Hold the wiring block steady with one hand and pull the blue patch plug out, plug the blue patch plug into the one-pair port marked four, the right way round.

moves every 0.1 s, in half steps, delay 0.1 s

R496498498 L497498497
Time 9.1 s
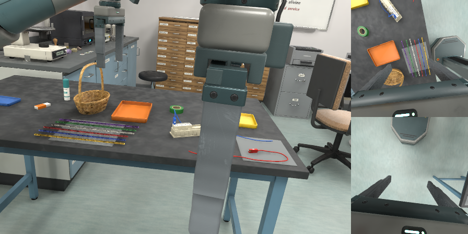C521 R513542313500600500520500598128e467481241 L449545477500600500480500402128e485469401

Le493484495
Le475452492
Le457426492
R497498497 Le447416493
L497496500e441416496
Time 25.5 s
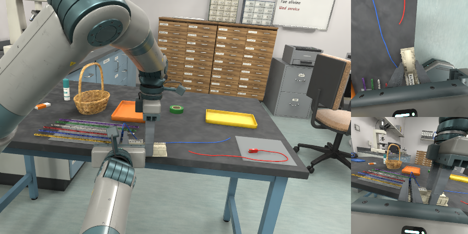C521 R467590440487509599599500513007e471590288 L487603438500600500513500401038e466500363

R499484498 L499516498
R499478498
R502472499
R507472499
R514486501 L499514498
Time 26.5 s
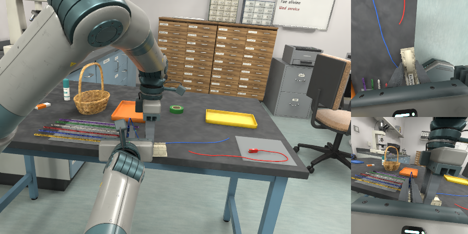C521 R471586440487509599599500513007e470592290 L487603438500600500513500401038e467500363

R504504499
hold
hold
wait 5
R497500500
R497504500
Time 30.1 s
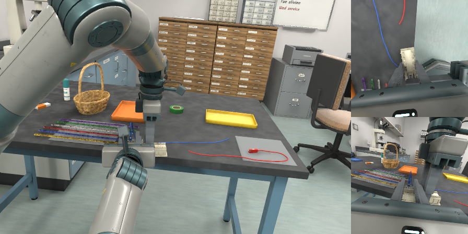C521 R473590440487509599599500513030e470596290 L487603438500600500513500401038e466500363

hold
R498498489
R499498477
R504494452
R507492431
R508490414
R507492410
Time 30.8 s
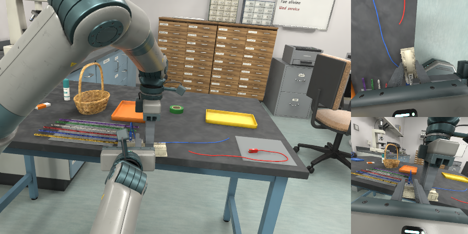C521 R474590434488509599599500512030e471595284 L487603438500600500513500401038e467500363

R504492425
R503494445
hold
hold
R499498496
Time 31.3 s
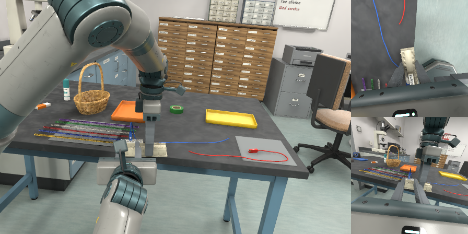C521 R475589420488509599599500512030e473595270 L487603438500600500513500401038e467500363

R497498497
hold
hold
L501498504e501500510
L508496512500498500500
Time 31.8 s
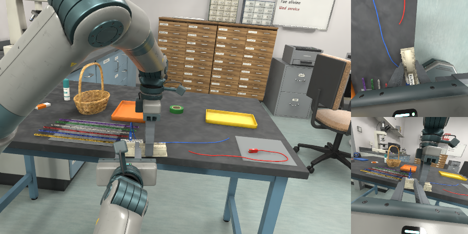C521 R475589419487509599599500513030e473595269 L487603438500600500513500401038e467500363

L518496527500496500500
L528496542500494500500
L542496559500492500500
L554498572502490499500e536530569
L565498582502490499500
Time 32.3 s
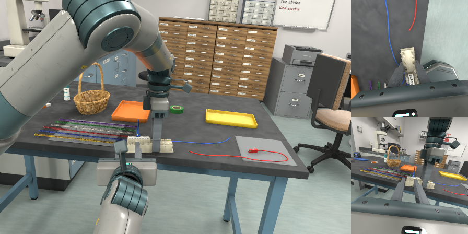C521 R475589419487509599599500513030e473595269 L493602446499600500517500401038e469503369

L569498586502488499500
L574496586502488499500
L576496585500488497500e536552588
L577496584500488497500e532554589
L575498578500488497500e527556590
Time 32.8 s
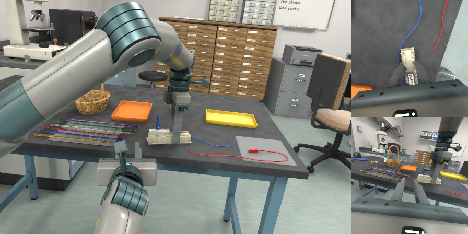C521 R475589419488509599599500513030e474595269 L509602464499600500525500403038e478512386

L571498571502488499500e522556584
L565498560502490499500e517554575
L553496547502492499500
L543496537500494497500
L529496525
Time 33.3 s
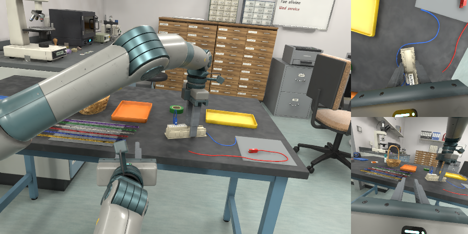C521 R475589419488509599599500513030e474595269 L523602478499600500533500405038e482522403

L519498516
L509498508502498499500
hold
hold
hold
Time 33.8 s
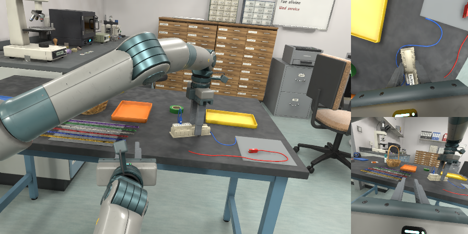C521 R475589419487509599599500513030e474595269 L526603481500600500534500406038e482526408

hold
hold
L499498498
hold
hold
L500500500500500500520
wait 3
L496490498
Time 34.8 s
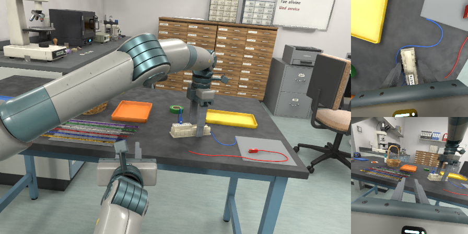C521 R475589419487509599599500513030e474595269 L527603481500600500534500406058e483526408

L497478497
L497456497
L497428497
L497402500
L497382500
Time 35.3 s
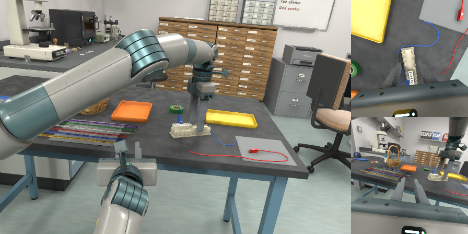C521 R475589419487509599599500513030e474595269 L527595481500600500534500406058e481524408

L497388500
L496408498e475480529
L496438498
hold
hold
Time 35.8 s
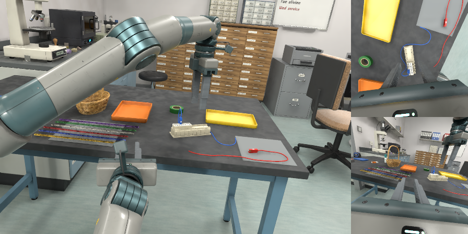C521 R475589419487509599599500513030e474595269 L526576481500600500534500406058e476519413

hold
L497496497
L497496497
hold
hold
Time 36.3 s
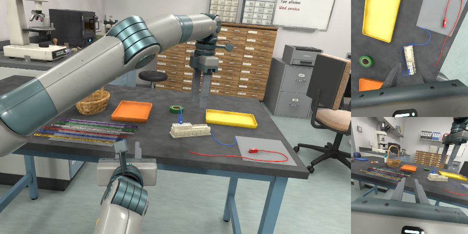C521 R475589419487509599599500513030e474595269 L526575481500600500534500406058e476518413

hold
hold
hold
hold
hold
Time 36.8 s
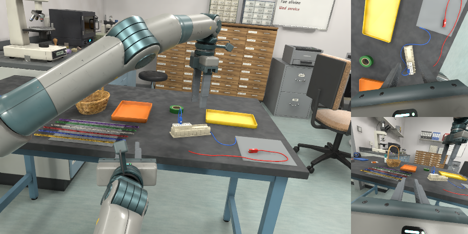C521 R475589419487509599599500513030e474595269 L526575481500600500534500406058e476518413

done
